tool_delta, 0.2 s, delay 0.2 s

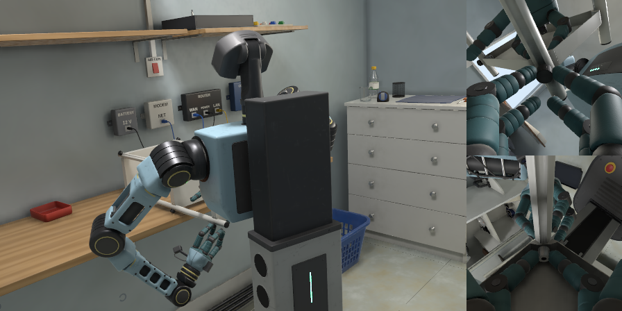R -101 510 1347, -19 68 -71, 54 68 51, 112, tips 19 -92 115, 19 92 115, -19 12 132, -19 -13 132. L -97 550 1299, 58 -68 45, -18 -64 -75, 13, tips 19 15 131, 19 -15 131, -19 -12 130, -19 11 130. Base. Camera 1346, -2 23 97, 100 8 0

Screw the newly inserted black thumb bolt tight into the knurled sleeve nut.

R500500500t500500500i500499501m500488496r500512496 L510484499511500624487t500485494i500522490m500518492r500483492
